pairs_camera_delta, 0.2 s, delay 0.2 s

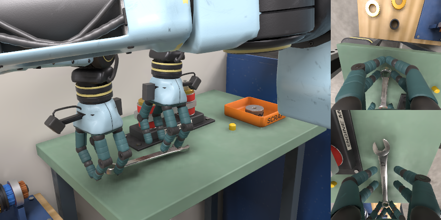R -4 61 701, -5 96 28, 65 24 -72, 33, tips 18 -25 130, 19 24 131, -19 25 131, -19 -25 131. L -113 106 620, 4 94 35, -71 -22 67, 0, tips 19 6 130, 19 -7 129, -19 -18 131, -19 18 131. Base. Camera 346, -4 -94 -35

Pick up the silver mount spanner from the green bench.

R: position x=-2 y=+24 z=+13 rotation rx=-0.2 ry=-2.1 rz=-0.4 grip=-1 index index_x=+0 index_y=+0 index_z=+0 middle middle_x=+0 middle_y=+0 middle_z=+0 ring ring_x=+0 ring_y=+0 ring_z=+0 | L: position x=+0 y=+0 z=+0 thumb thumb_x=+0 thumb_y=+0 thumb_z=+1 index index_x=+0 index_y=+2 index_z=+0 middle middle_x=+0 middle_y=+4 middle_z=-1 ring ring_x=+0 ring_y=-5 ring_z=-1 | base forward=+0 left=+0 turn_left=+0.0
